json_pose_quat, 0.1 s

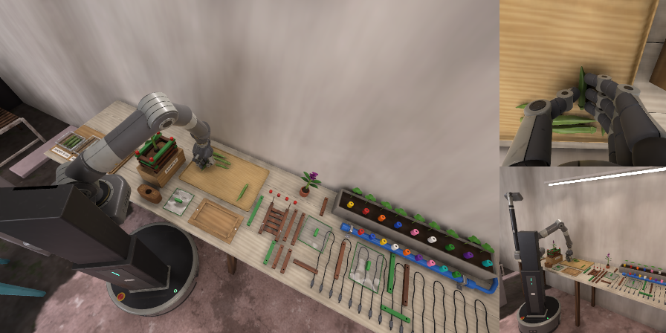R 408 -405 29, 0 0 -100, 54 84 0, 8, tips 0 -17 176, 30 11 179, 0 14 178, -30 15 178. Base. Camera -421 -517 1139, 57 -11 -81, -10 -99 6
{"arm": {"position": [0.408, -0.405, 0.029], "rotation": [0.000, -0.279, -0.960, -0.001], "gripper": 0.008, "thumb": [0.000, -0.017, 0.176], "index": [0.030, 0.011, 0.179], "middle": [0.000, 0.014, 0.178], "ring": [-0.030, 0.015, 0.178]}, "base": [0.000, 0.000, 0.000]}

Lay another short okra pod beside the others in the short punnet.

{"arm": {"position": [0.408, -0.405, 0.037], "gripper": 0.000, "thumb": [0.000, -0.011, 0.174], "index": [0.030, 0.006, 0.177], "middle": [0.000, 0.012, 0.177], "ring": [-0.030, 0.011, 0.176]}}
